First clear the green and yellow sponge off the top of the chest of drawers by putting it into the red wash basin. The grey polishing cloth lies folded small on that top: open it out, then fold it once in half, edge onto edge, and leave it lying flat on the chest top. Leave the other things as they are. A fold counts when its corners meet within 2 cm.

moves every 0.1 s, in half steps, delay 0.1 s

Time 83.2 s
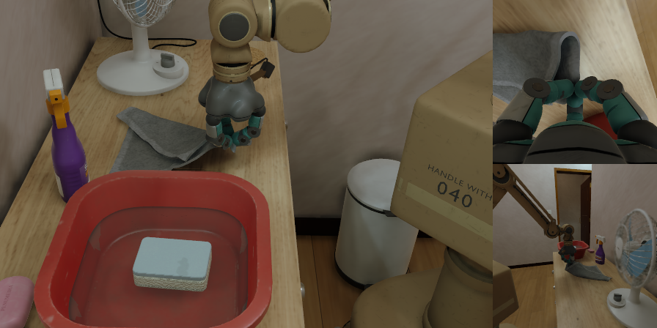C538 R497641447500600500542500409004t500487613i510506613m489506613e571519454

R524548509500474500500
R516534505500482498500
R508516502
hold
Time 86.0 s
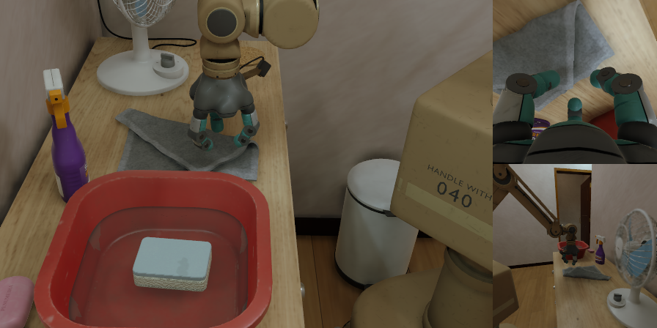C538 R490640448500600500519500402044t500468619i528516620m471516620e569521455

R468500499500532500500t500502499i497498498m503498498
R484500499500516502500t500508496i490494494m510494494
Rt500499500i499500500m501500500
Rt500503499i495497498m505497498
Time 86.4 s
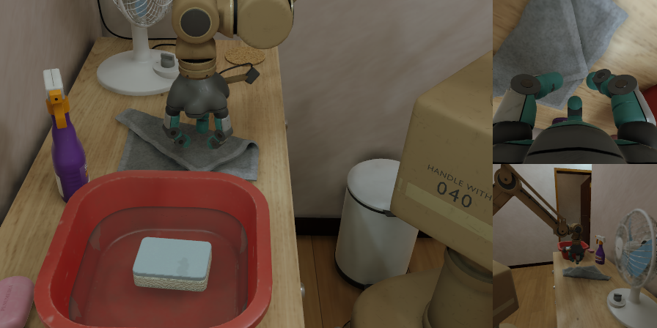C538 R482640448500600500493500400033t500473618i523513618m477513618e566525455

Rt500506498i492496496m508496496
R500502500500498500500t500509495i490494493m510494493
R498514498500496500500t500497502i505503503m496502503
R496530498500494500500
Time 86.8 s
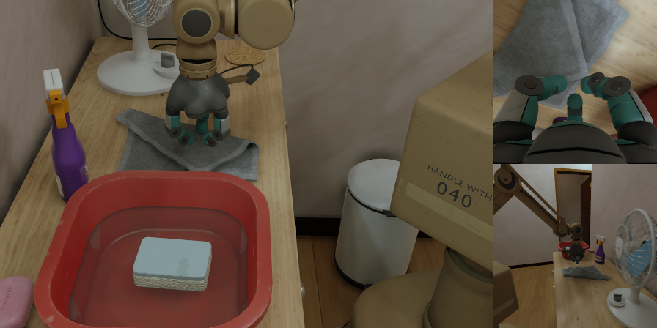C538 R482640448500600500494500400017t500479616i515509614m484509614e566525455

R494540498500492500500t500493504
R494542498500492500500
R496536498500494500500
R498526498
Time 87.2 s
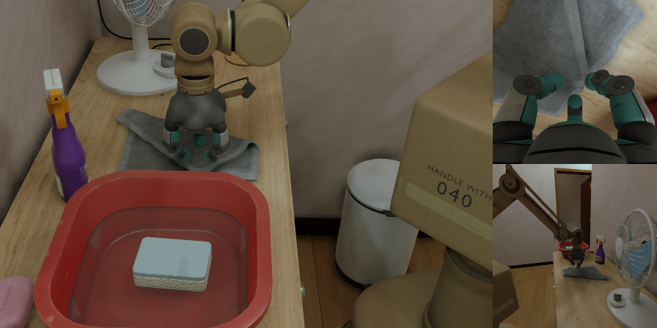C538 R481648447500600500499500400032t500473619i523513619m478513619e561530454

R500520500
R500516500
R500510500
hold
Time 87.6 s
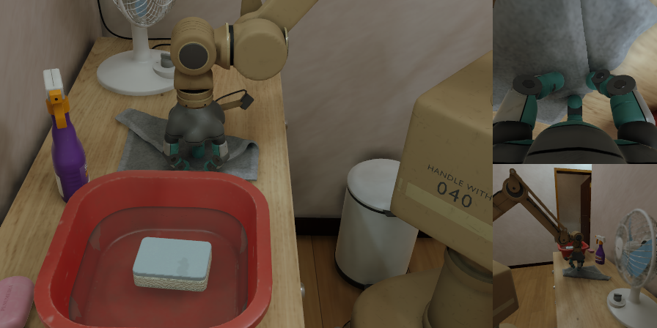C538 R481653447500600500500500400033t500473619i524514619m477513619e559534454

hold
Rt500501500i499500500
Rt500505498i494496497m506497497
Rt500510495i488493492m512493492
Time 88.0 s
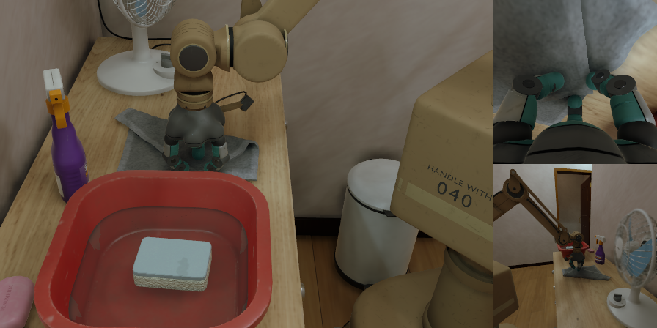C538 R481653447500600500500500400033t500473619i523514619m477513619e559534454

Rt500512493i485491489m516491489
Rt500514490i482490484m518489484
Rt500512492i486492487m514492487
Rt500510493i486492487m514492486
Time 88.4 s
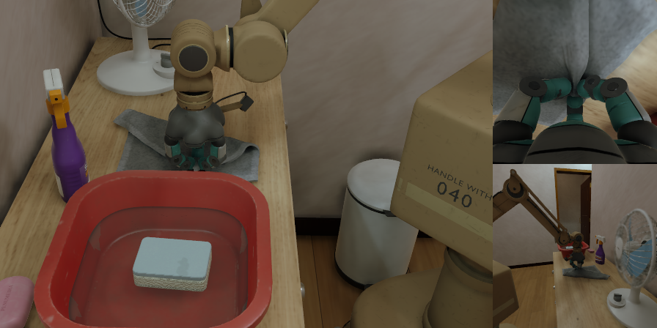C538 R481653447500600500500500400007t500485613i512507612m488507612e559534454

Ri486492486m514492485
Rt500509493i485491486m515491485
Rt500510492i485491485
Rm515491484
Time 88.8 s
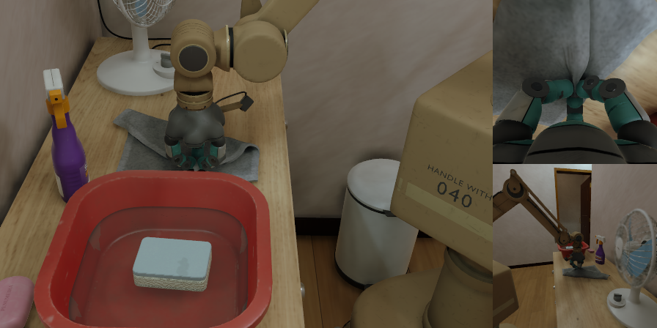C538 R481653447500600500500500400006t500486613i511507612m489506612e559534454

Ri485491484m516491483
Rt500511491
hold
Ri484491483
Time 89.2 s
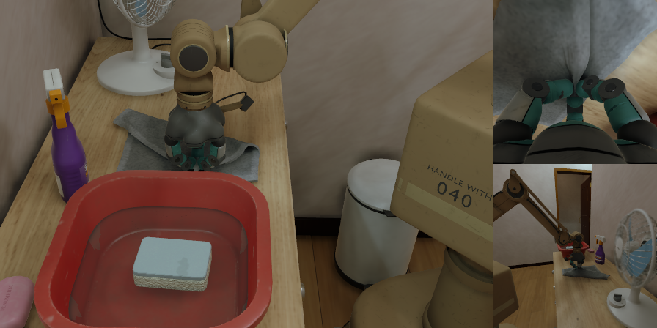C538 R481653447500600500500500400005t500486613i511506613m489506613e559534454

hold
hold
hold
hold
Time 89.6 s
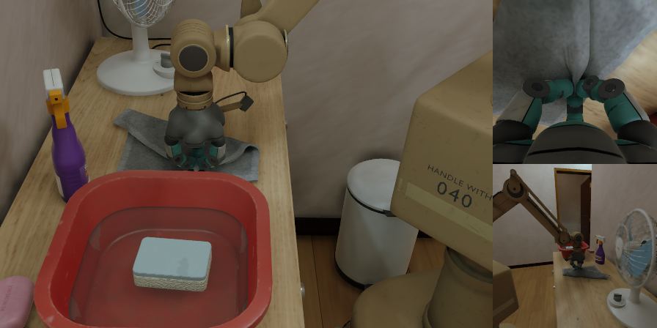C538 R481653447500600500500500400005t500486613i511506613m489506613e559534454

hold
hold
hold
R504480506
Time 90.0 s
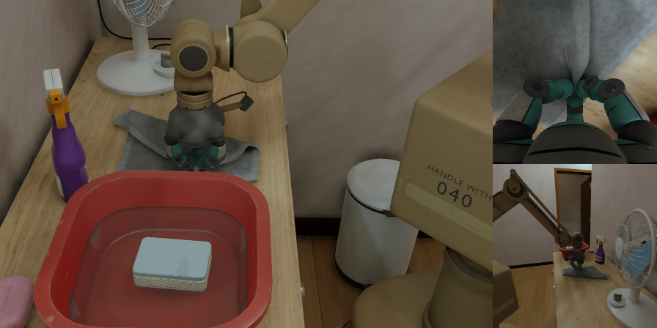C538 R481653447500600500500500400005t500486613i511506613m489506613e559534454

R507462514
R511452526
R514448539
R520452551
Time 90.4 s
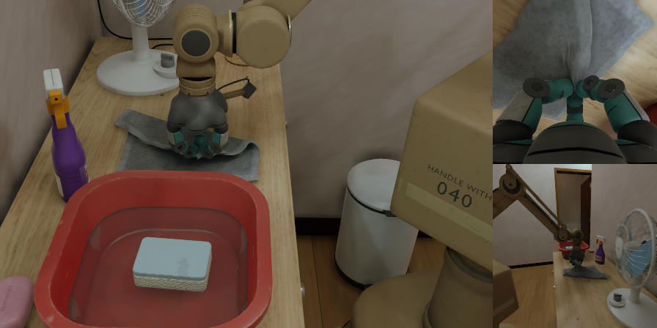C538 R482647450500600500500500400005t500486613i511506613m489506613e562529456

R525458561
R527466569
R527474573
R523486577
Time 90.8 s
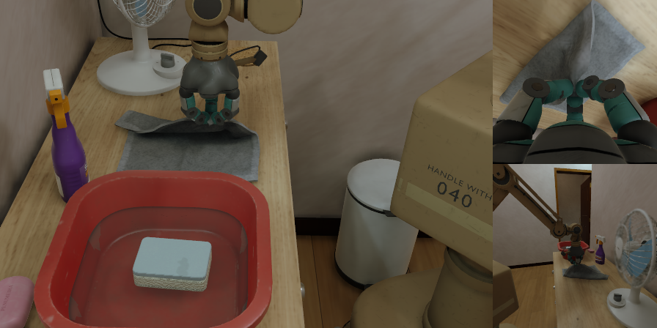C538 R487637463500600500500500400005t500486613i511506613m489506613e569521462

R521498579
R517510579
R515520575
R511528569
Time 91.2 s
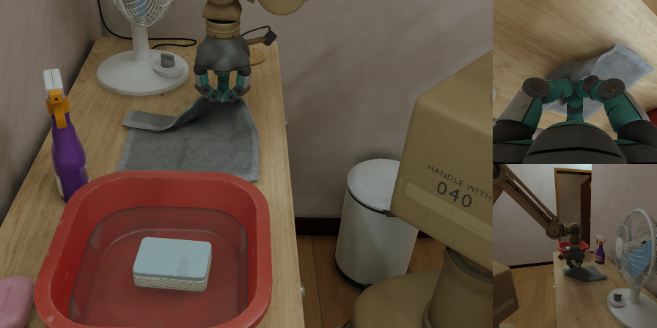C538 R491637480500600500500500400005t500486613i511506613m489506613e571519469

R509532560
R508532548
R506534540
R505530530
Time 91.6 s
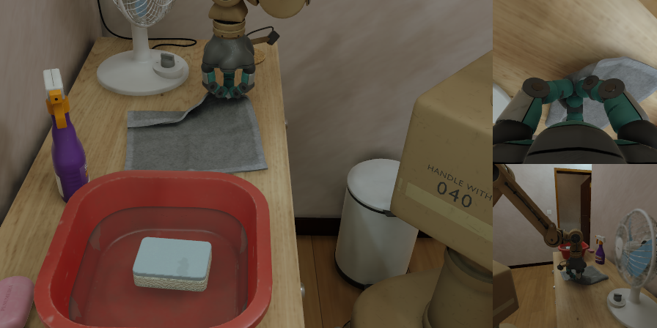C538 R493643493500600500500500400005t500486613i511506613m489506613e569523476

R503526524
R503514512
R502504504
hold
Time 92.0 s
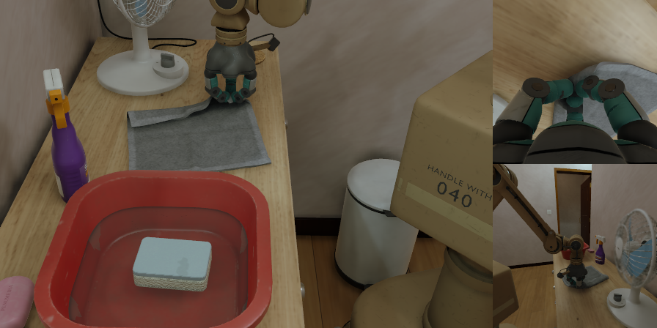C538 R494649499500600500500500400005t500486613i511506613m489506613e566527479

hold
Rt500508493i487492486m513492486
Rt500496501i500500498m500500498
Rt500480505i516509505m483510505
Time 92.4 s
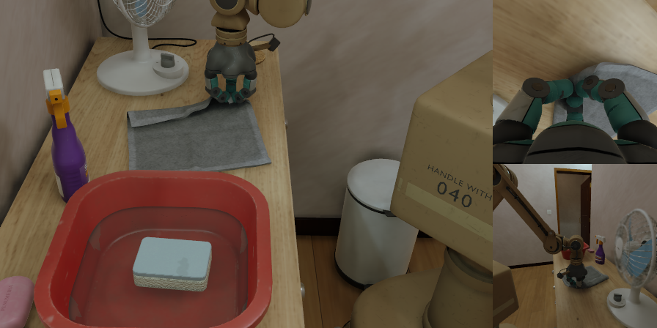C538 R494649499500600500500500400005t500486614i511506613m489506613e566527479

Rt500478505i522513506m477513506
Rt500479505i523513506m477513506
Rt500488502i514508503m486508503
Ri506504501m494503501
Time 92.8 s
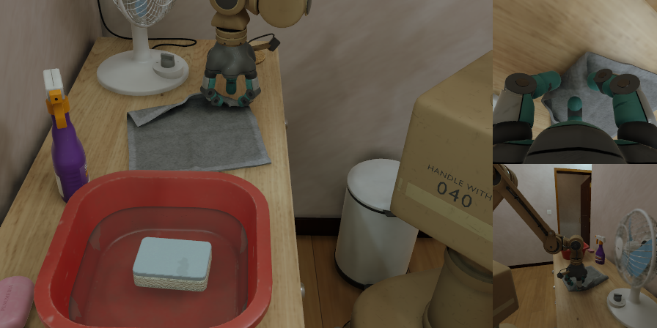C538 R494649499500600500500500400045t500466619i528516618m472516619e566527479

Rt500498500
hold
hold
hold
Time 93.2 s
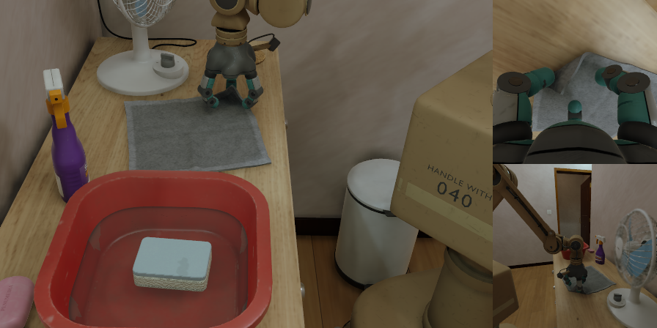C538 R494649499500600500500500400058t500460620i534520619m466520619e566527479

hold
R500490500
R500472500
R502456504500492500500
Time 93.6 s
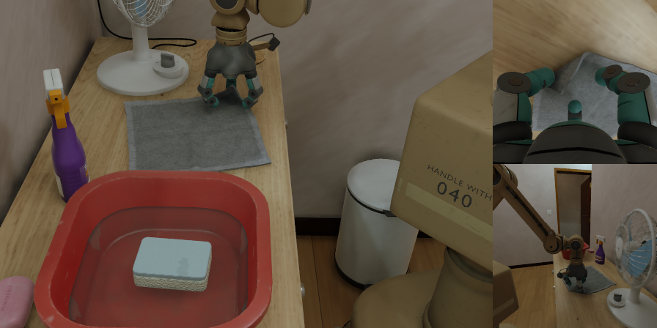C538 R494648499500600500500500400058t500460620i534520619m466520619e567526479

R503444512500478500500
R503452524500464500500t500503500i497498500m503498500
R503474534500450500500t500507500i494497500m506497500
R503490534500446500500t500505500i492495500m504498500
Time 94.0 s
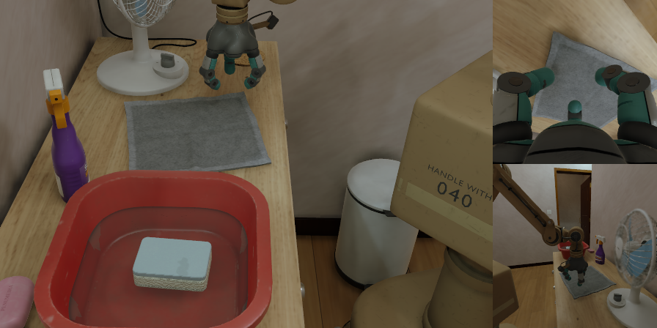C538 R495638501500600500515500401057t500461620i534520619m466519619e572521479

R503498528500458500500t500505500i496498500m504498500
R503500516500474500500t500505500i496497500m504498500
Rm504498500
Rt500505498i493496497m506496497
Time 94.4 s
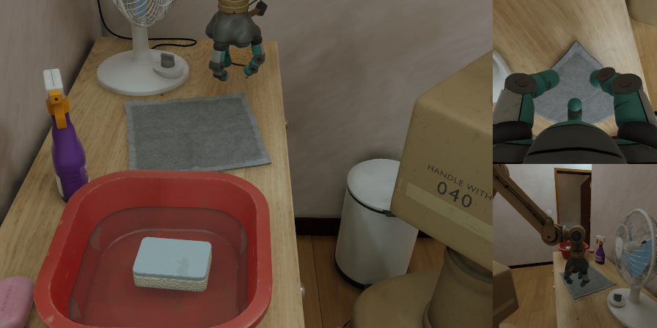C538 R495637507500600500545500411044t500468620i528516620m471517620e573521481

R500500500t500501500i499499500m501499500
Rt500502499i497498499m503498499
R492502492t500500501i501501501m499501501
R479504475t500503501i498499501m502499501
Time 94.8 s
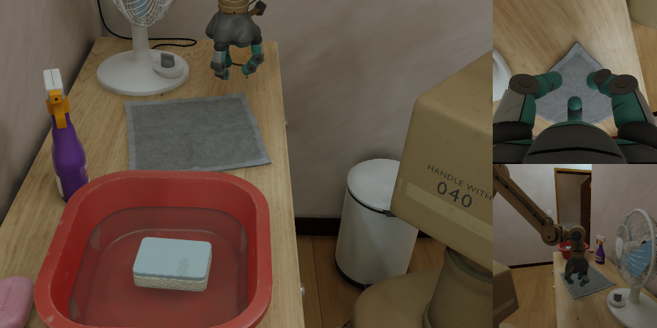C538 R495637507500600500546500411037t500471619i524514619m475515619e573521481

R458508452t500506501i495497501m505497501
R439512429t500508500i491495503m508495502
R425516415i495497500m507496503
R418518407t500505499i494497501m506497501
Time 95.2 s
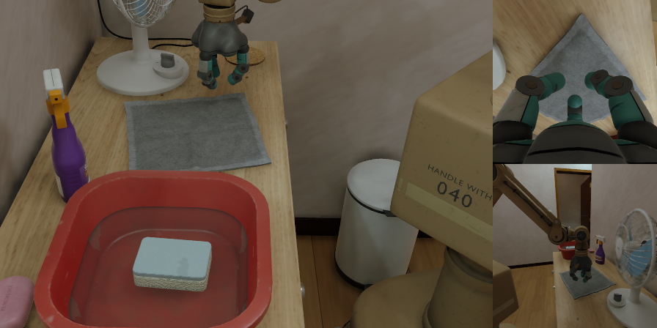C538 R487639498500600500546500411029t500476620i521512621m478513621e568525477

R416518404t500503499i493496499m508495499
R418518407t500508495i485491492m516491490
R427518417t500501500i498499500m502499500
R443518434t500501499i497498498m503498498
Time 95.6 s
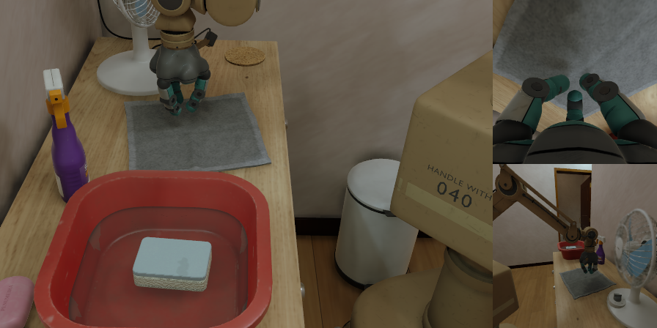C538 R469643477501600500546500411012t500482618i513508621m487508621e558535468

R458522452t500504498i494496495m506497496
R473526471t500508495i488493491m512493491
R483530481t500506496i491495493m509495493
R487532487t500502498i494497495m506496495
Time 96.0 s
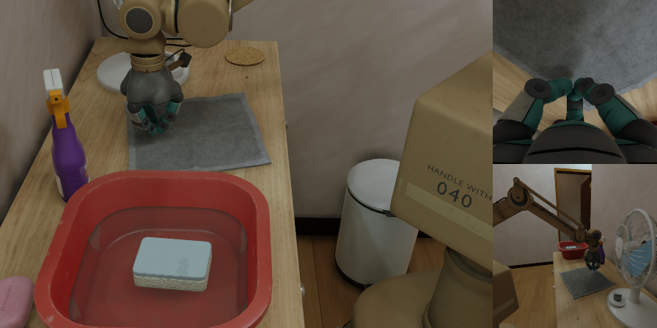C538 R459648466501600500546500411001t500487616i508505618m492505618e552545463

R482528491t500497502i501500500m499500500
R470520493t500495504i505503503m495503503
R462504496t500497503i503501502m497502502
R462486498t500501499i497498498m503498498
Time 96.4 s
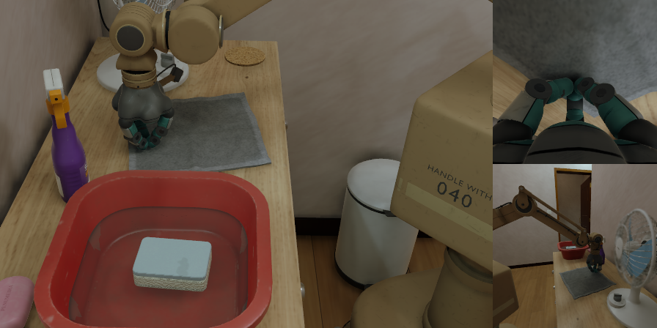C538 R454654464500600500546500411004t500486617i510506619m490506619e549552462

R478466507t500498501i504502502m496502502
R499448514t500497502i505503504m495503504
R529446533t500492503i509505502m491505502
R558464558500502502500t500490501i512507500m488507500
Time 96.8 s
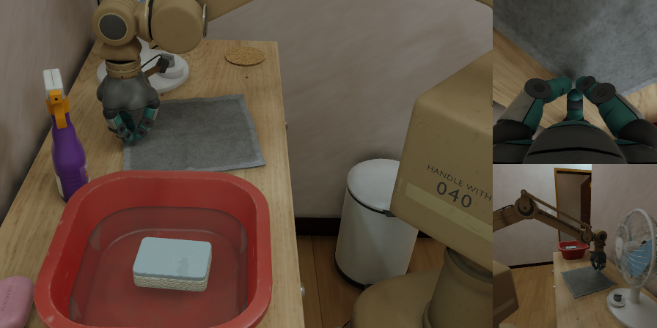C538 R449647465500600500546500411009t500483618i512507621m488507621e548553463

R579480577t500489500i511507498m489506498
R588486588500504500500
R590488590
R592490590500504498500
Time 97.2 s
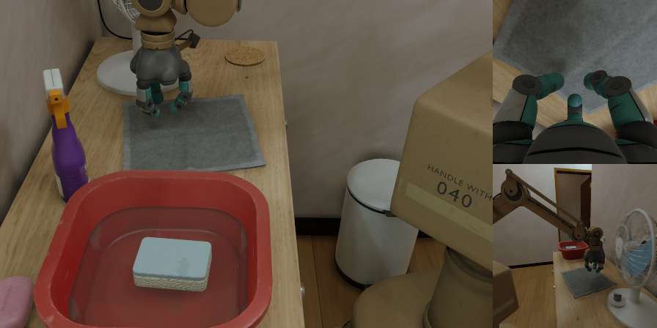C538 R464642480499600500544500410032t500472619i522513620m478513620e557537470

R590490588
R587490584502502498500
R571492569502502498500
R550494548500502498500
